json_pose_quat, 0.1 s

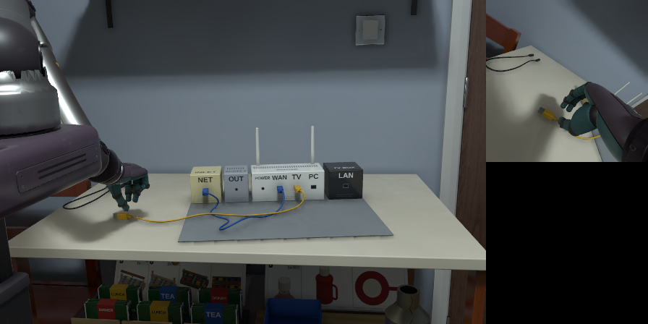R 445 32 50, 37 6 -93, 93 -3 37, 17, tips 15 31 124, 24 63 126, 6 63 126, -10 40 66, -21 39 59. Base. Camera -513 -498 386, 94 24 -23, 24 -97 -3
{"arm": {"position": [0.445, 0.032, 0.050], "rotation": [0.111, 0.700, 0.688, 0.155], "gripper": 0.017, "thumb": [0.015, 0.031, 0.124], "index": [0.024, 0.063, 0.126], "middle": [0.006, 0.063, 0.126], "ring": [-0.010, 0.040, 0.066], "little": [-0.021, 0.039, 0.059]}, "base": [0.000, 0.000, 0.000]}

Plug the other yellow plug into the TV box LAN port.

{"arm": {"position": [0.441, 0.041, 0.042], "rotation": [0.111, 0.697, 0.691, 0.156], "middle": [0.007, 0.063, 0.125], "little": [-0.021, 0.040, 0.059]}}
